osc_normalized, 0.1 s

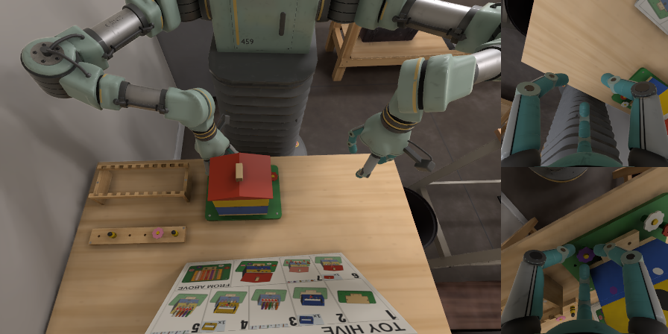R 397 -107 43, 13 16 -98, 75 63 21, 33, tips 0 -25 146, 21 13 146, -21 12 146. L 436 261 189, 0 1 -100, 92 -40 0, 57, tips 0 37 147, 31 -18 146, -32 -18 147. Base. Camera 734 23 705, -46 -6 -89, -7 100 -3

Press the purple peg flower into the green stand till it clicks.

[0.004, 0.006, 0.013, 0.013, -0.006, -0.001, 0.53, 0.000, 0.000, 0.000, 0.000, 0.000, 0.000, 0.000, 0.000, 0.000, 0.000, 0.000, 0.000, 0.000, 0.000, 0.000, 0.20, 0.000, 0.000, 0.000, 0.000, 0.000, 0.000, 0.000, 0.000, 0.000, 0.000, 0.000, 0.000]
